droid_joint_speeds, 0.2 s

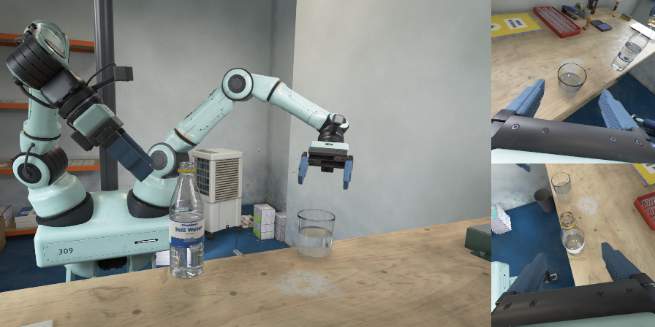R joints -66 31 -64 88 52 69 85, 399 50 209, 9 67 -73, 99 -12 1, 94. L joints 45 16 -11 82 57 82 62, 354 465 152, 63 -58 -51, -67 -74 2, 94. Torso joints 286. Camera 999 -12 313, -91 39 -16, 39 92 3

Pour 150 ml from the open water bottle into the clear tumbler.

done
